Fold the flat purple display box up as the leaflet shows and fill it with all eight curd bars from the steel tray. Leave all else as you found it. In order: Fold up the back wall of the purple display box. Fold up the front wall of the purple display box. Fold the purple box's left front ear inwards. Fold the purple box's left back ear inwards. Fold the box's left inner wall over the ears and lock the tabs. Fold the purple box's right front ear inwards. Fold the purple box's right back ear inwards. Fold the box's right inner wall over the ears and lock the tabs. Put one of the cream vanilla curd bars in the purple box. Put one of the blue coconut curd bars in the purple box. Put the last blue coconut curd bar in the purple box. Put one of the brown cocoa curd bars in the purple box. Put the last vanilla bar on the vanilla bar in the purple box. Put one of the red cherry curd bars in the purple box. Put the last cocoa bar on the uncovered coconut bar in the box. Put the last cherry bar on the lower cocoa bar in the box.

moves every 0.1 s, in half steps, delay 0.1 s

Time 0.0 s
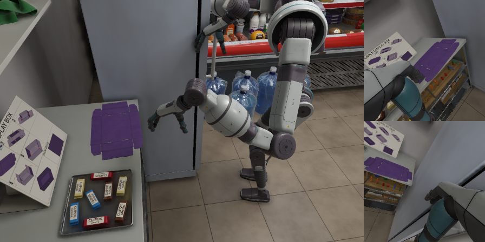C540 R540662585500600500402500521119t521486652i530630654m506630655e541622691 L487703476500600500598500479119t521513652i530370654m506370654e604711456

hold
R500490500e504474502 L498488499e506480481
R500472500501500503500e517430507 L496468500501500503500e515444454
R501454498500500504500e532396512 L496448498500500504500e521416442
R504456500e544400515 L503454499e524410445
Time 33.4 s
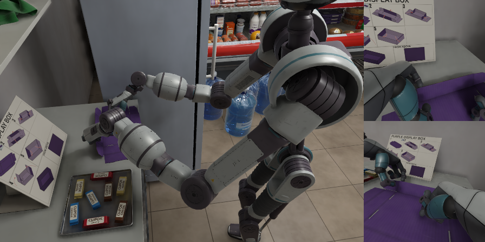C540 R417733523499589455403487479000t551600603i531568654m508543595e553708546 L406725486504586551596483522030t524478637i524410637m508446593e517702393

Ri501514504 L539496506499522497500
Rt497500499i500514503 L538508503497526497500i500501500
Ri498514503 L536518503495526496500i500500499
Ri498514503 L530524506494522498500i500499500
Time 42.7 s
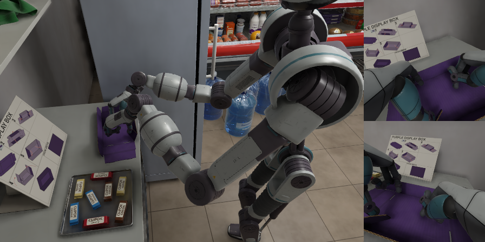C540 R417733523498589454403487479000t550600603i529568654m508543595e553708546 L425724494494597524597500523052t522491653i521392655m508446593e521705398

Ri503511503 L467456411486518496500e471466431
Ri503509503 L461478409486518496500e476466431
Ri503507503 L447508416491514496500
Ri503505503 L444538432493510497500
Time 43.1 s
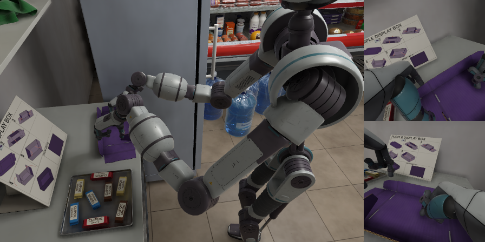C540 R417733523498589454403487479000t551600603i530568653m508543595e553708546 L419717476498599516599501511053t521492653i521392655m508446593e515698385

Ri502504502 L467562461496506498500
Ri500504502 L502570490
Rt497501499i499506502 L551552513
Ri498507503 L580524531502500501500e542530490
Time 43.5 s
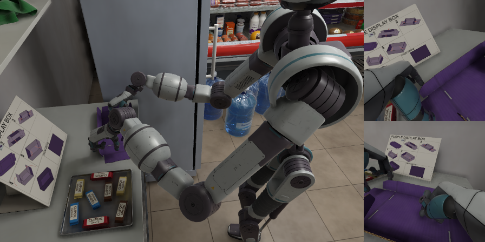C540 R417733523498589454403487479000t551599604i530567653m508543595e553708546 L415728469500599513600499507053t521492653i521392655m508446593e516698379

Ri498507503 L569506556506506501500
Ri498508503 L540504574511512500500
Ri499511503 L508504578512514498500i500501500
Ri501513503 L488504569510514498500
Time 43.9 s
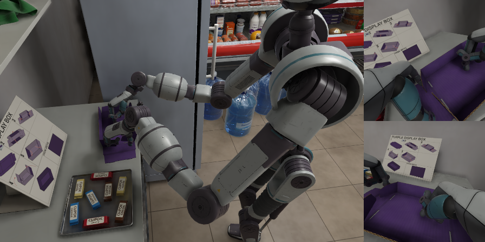C540 R417733522498589454403487479000t550599604i528567654m508543595e553708546 L428728480499598519600501502053t521492653i521391654m508446593e522703380

Rt497501499i504514504 L475502552507510499500
L474502541507506499500
Ri504513504 L481504522
Rt497501499 L490504502
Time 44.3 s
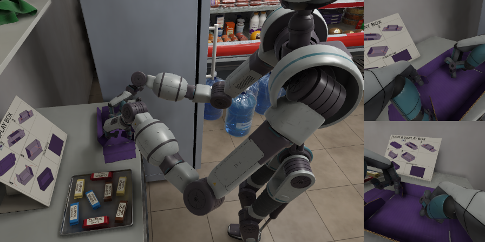C540 R417733523498589454403487479000t550600604i530568654m508543595e553708546 L425728491501597524600500496053t521492653i521392654m508446593e520703387

Rt497501499i503513504 L502502475497494501500
Rt497501499i502513503 L507502453494486499500e510504472
Ri500514503 L512502446492484499500e512504468
Rt497501499i499514503 L510502448492484499500
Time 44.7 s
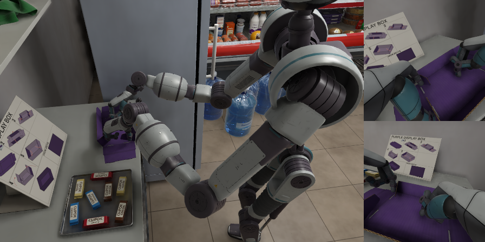C540 R417733523498589454403487479000t551600604i531569654m508543595e553708546 L426727485500598522600500502053t521492653i521392654m508446593e521703385

Ri498511503 L505504469
Ri499509503
Ri499507503
Ri501506503
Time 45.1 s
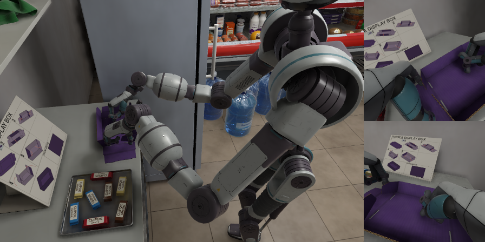C540 R417733523498589454403487479000t550600604i529568653m508543595e553708546 L428727479499598519600500507053t521492653i521392654m508446593e522704381

Ri502506503
Ri503508503 L496504500t500498500i500501500
Ri504510503 L503504484496492498500t500496500i500504499
Ri504512504 L516502459488480497500t500493495i500508493
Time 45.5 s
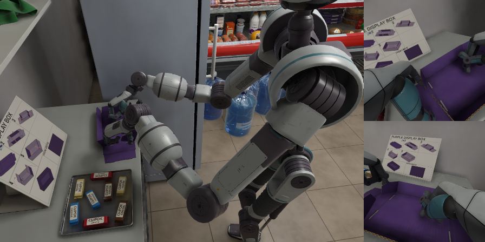C540 R417733523498589454403487479000t551599604i530567654m508543595e553708546 L428727479499598519600500508052t521492653i521393654m508446593e522704381

Ri503513504 L530506450480478500500t502489487i501509490
Rt497501499i501514504 L543514457474484504500t502490485i501505492
Ri499514503 L549526478471494507500i502503492e511506490
Ri498514503 L548532499470502509500t500496492i502503492e507504494
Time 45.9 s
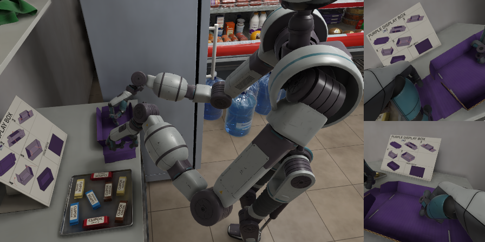C540 R417733523498589454403487479000t551599604i531568654m508543595e553708546 L436728469495600505598504520034t523479640i522403645m508446593e525705379

Ri497514503 L537536510474508509500t499500498i501502494
Ri498512503 L522538510482506505500t500501500i500501498
Ri499512503 L507538505491504500500
Ri501511503 L498536504
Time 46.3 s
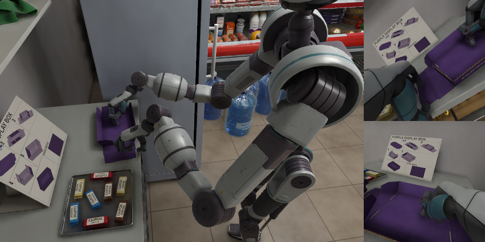C540 R417733522498589454403487478000t550600604i528568654m508543595e553708546 L443734469489599490598513515032t523478636i524406638m508446593e527706378

Ri503510503 L489524500
Ri503509503 L484514497500500500500
Ri503508503 L476514494
Ri503506503 L475512493t501500501
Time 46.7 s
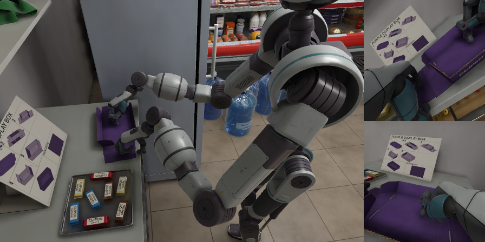C540 R417733523498589454403487479000t551600604i530569654m508543595e553708546 L442737469489599490598513514032t523478636i524406638m508446593e528707378

Ri502505502 L478512495
Ri501505502 L486512498
Ri500506502 Lt501500501
Ri499505502
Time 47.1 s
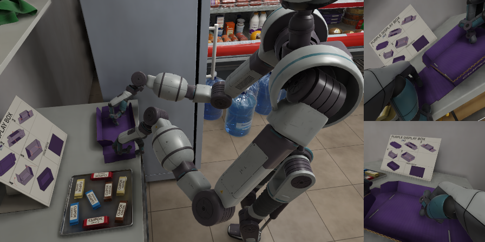C540 R417733523498589454403487479000t551600604i531569654m508543595e553708546 L440737469489599490598512514033t523479636i524406638m508446593e527706378

Ri498505502
Ri498504502 L492512499t501499501
Ri498505502 L494508499
Ri500507502 L495506502489500500500
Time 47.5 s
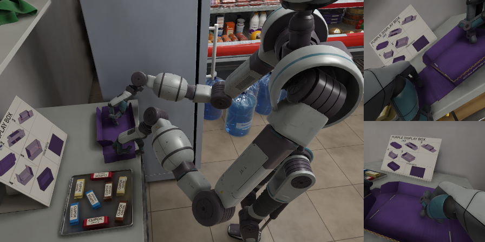C540 R417733523498589454403487479000t550600604i529568654m508543595e553708546 L440737469489599490598512514033t524479637i524406638m508446593e527706378

Ri502509503 L493504506476500496500e470486528
Ri503511503 L492502509463500495500t500499500e457478544
Ri504512504 L489502510461500494500e456478551
Ri504513504 L491504507466490494500t500498500e465484555
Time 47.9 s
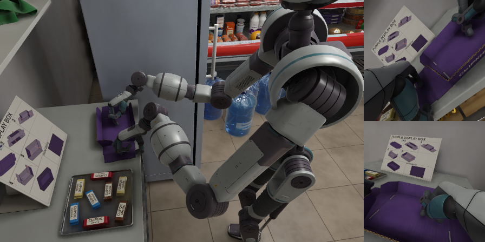C540 R417733523498589454403487479000t550599604i530568654m508543595e553708546 L440736469491596472598512512033t524479637i524406638m508446593e522704383

Ri504514504 L491506500476478494500t500498500e474490561
Ri502513503 L493506495486468496500
Ri500512503 L494506493493464497500
R499536493t497501499i498512503 L495506491496462498500
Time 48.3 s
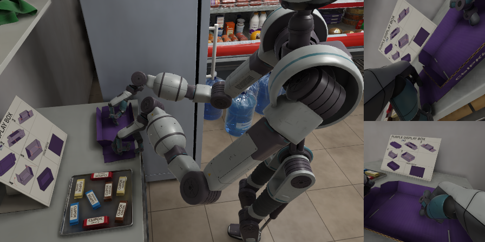C540 R417733523498589454403487479000t551599604i531569655m508543595e553708546 L440736468500591459596512526032t524478637i524406638m508446593e517702394

Ri497512503 L495504496500464500500e542534579
L497502497498476506500t500498499e573552584
Ri498513503 L504498502492492514500e560540548
Ri500513503 L500480504489504526500t500500499
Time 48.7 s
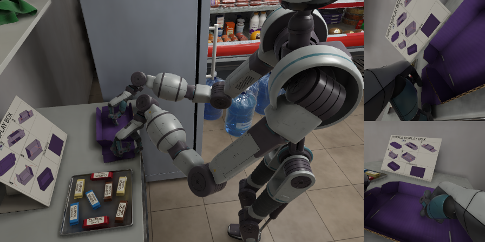C540 R417733523498589454403487478000t550600604i528569654m508543595e553708546 L440735467507591459588513546031t524478637i524406638m508446593e524707408

Rt497500499i502513503 L497470507490508533500
Ri504513503 L495464511492506534500
Ri504511503 L497460516494502534500
Ri504509503 L495458522493500532500
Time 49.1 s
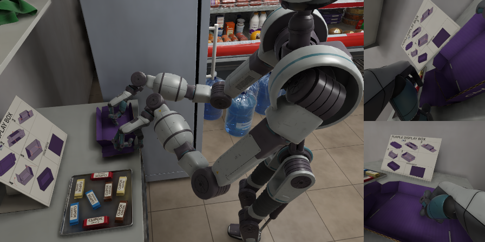C540 R417733523498589454403487479000t550600604i530569654m508543595e553708546 L440727468485587454584536541032t523479637i524406638m508446593e527710407

Ri503507503 L494462528491500525500
Rt497500499i501506502 L491466531491498516500
Rt497501499i500505502 L486474531497498507500t501499500
Ri499505502 L488482523
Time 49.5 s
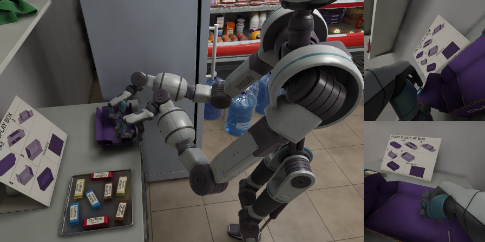C540 R417733523498589454403487479000t551599604i531569654m508543595e553708546 L439719473471581449576551539032t523479637i524406638m508446593e526708409

Ri498504502 L491494511t502499500
Ri498505502
Ri498506502
Ri500508503 Li500499501
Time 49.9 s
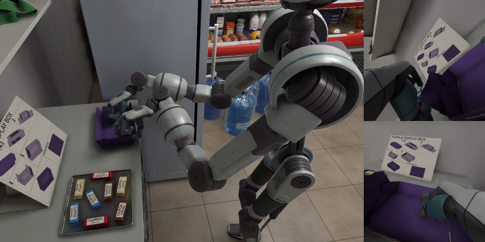C540 R417733522498589454403487479000t550600604i529568654m508543595e553708546 L438716475471581450576552539033t524479637i524406638m508446593e524707412

Ri502509503 L500506500t498503507i499496506
Ri503510503 L508508497501500498500t499508512i498496510
Ri504511503 L511510490509504493500t499508514i499495513e510510476
Ri504512503 L510510478521508487500t500509510i499491510
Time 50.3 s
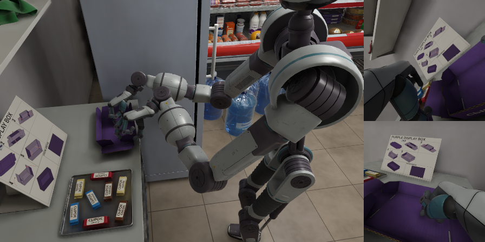C540 R417733523498589454403487479000t550599604i530569654m508543595e553708546 L440717475471582451577551539041t523484646i522401647m508446593e525708411

L502506470527510483500t502506505
Ri502512503 L496506468530512482500t501503501i499495502
Rt497500499i500512503 L492504468530514482500t501502500
Ri498512503 L492506468530514480500
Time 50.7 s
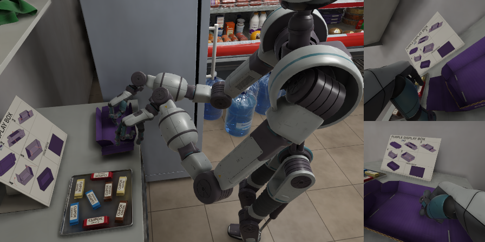C540 R417733523498589454403487479000t551600604i531569654m508543595e553708546 L442718470478593470585534541052t524491653i521392655m508446593e529711403

Ri497512503 L492508468532514481500t498501500e522510455
Ri497511503 L492510468531514483500
Ri498511503 L493512466531514485500
Ri500511503 L496516468531514485500
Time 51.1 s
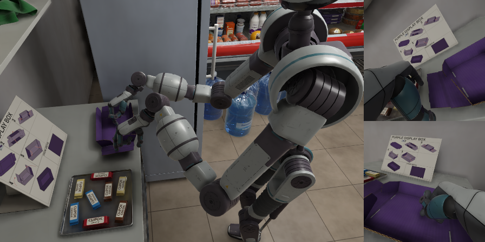C540 R417733522498589454403487479000t550600604i528569654m508543595e553708546 L441719464488599493592514537053t522492653i521392655m508446593e534713393

Rt497501499i503511503 L501524468532516488500
L509536469531518494500
Ri504511503 L513550486532514501500
Ri504511503 L511556514531510509500
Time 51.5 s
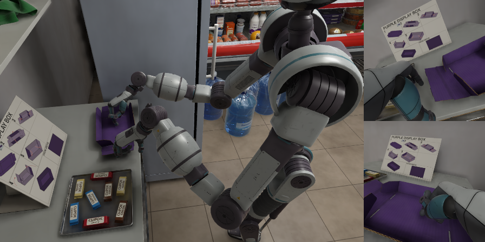C540 R417733523498589454403487479000t550600604i530569654m508543595e553708546 L444724459495599515596500527053t522492653i521392655m508446593e544716383

Rt497500499i503510503 L506538542521504518500
Rt497500499i502509503 L500504559505498528500e534514517
Ri501508503 L499480567494494534500
Rt497501499i500507502 L503478564489492535500
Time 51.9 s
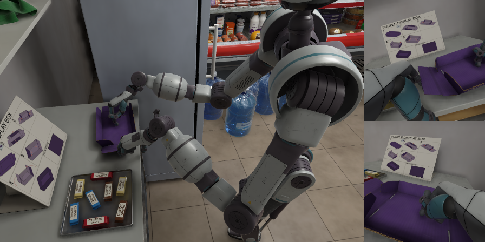C540 R417733523498589454403487479000t551599604i531569654m508543595e553708546 L445727467481595526596512526053t522492653i520391655m508446593e555720381

Ri499508503 L504486561490488533500i501501500e511510540
Ri498509503 L503486558490486533500e492502527
L499488556491482531500e476498529
Ri499510503 L496494555492476529500i501500500e468494538
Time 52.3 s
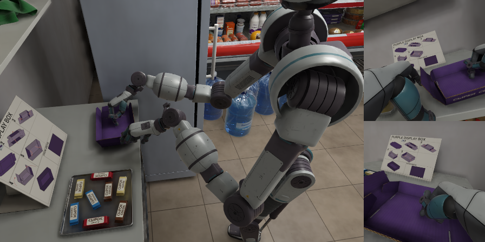C540 R417733523498589454403487479000t550599604i529569655m508543595e553708546 L445722479457589517588536533053t522492653i521392655m508446593e557722388

Ri500511503 L492500553491472525500e470496559
Ri502510502 L487502549491470520500e480498581
Ri503509502 L478504536493476512500e484498572
Ri504509502 L463504515495488507500e479494539
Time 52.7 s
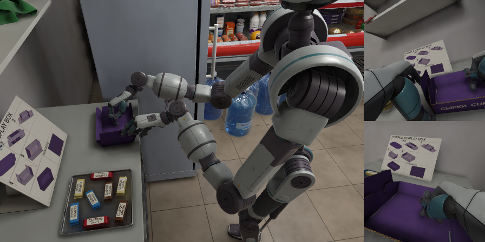C540 R417733523498589454403487479000t550600604i529569654m508543595e553708546 L444721488441581503572551546053t522492653i522392655m508446593e551721400

L456502501497498503500e475490507
Rt497500500i503509503 L459504495497504501500
Rt497500500i501507503 L468502504497514501500
Ri499506502 L477506514494526499500
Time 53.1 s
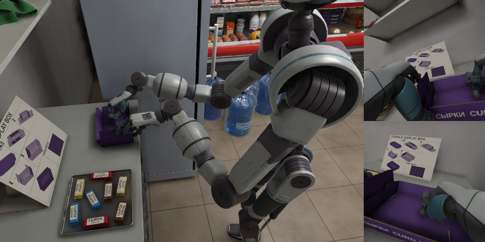C540 R417733523498589454403487479000t551600604i531569654m508543595e553708546 L436720488439579500570555546054t521493653i522392655m508446593e547720404

Ri498506502 L481506522493534495500t500499500
Ri498506502 L479506524497536488500
Ri498505502 L476508520501530478500t501498500e465484470
Ri499505502 L476512520501522472500e462482488
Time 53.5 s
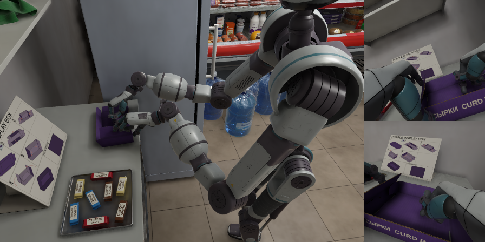C540 R417733523498589454403487479000t550600604i529569654m508543595e553708546 L434721493444582510581552527055t520494653i521392655m508446593e543718397

Ri501505502 L477514518501516468500t502497500e463482506
Ri503506502 L480514515499510467500t502496500e467484516
Ri503507503 L484514511498506469500e470486520
Ri503508503 L488514508497502472500t502496501
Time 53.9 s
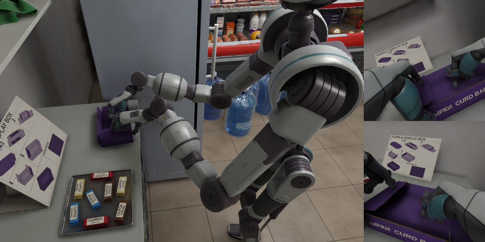C540 R417733523498589454403487479000t550600604i530568654m508543595e553708546 L432723496464592514592534518055t521494653i521391654m508446593e535714397

Ri503508503 L491514505496500474500t502496501
Ri502509503 L491516505495500476500
Ri501509502 L492514503495500481500
Ri499510502
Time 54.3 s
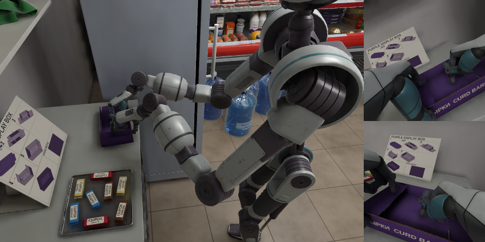C540 R417733523498589454403487479000t551599604i531569655m508543595e553708546 L431724497478597512596520517053t522491654i521390654m508446593e531712402

Ri498509502
Ri498509502 Li500503500
Ri498509502 Lt499499499
Ri499509502 L494512499502500501500t499500499i500504500
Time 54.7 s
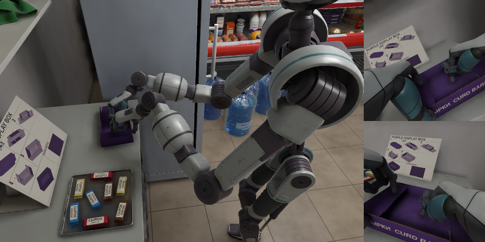C540 R417733523498589454403487479000t550600604i529570654m508543595e553708546 L431724496479597511597519517053t523491654i522390654m508446593e530711403

Ri501509503 L494510499503500508500
Ri502507503 L494506498504500515500t499500500i500504501
Ri503505503 L494502498505502518500t498499500
Ri503505502 L498500495506500522500
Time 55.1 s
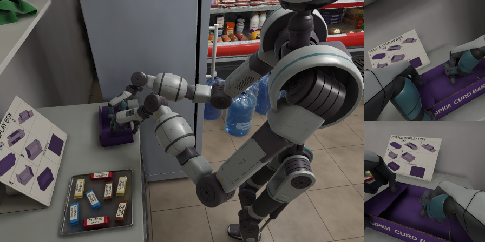C540 R417733523498589454403487479000t550600604i530569654m508543595e553708546 L431724496471595513595526517054t522493653i522392655m508446593e532712401

Ri503506502 L501500494503496528500e526512474
Ri502507502 L505500489502492531500t498496501i499501500
Ri501508503 L508500486502488531500t498495501
Ri499509503 L512500483501482529500t498494501
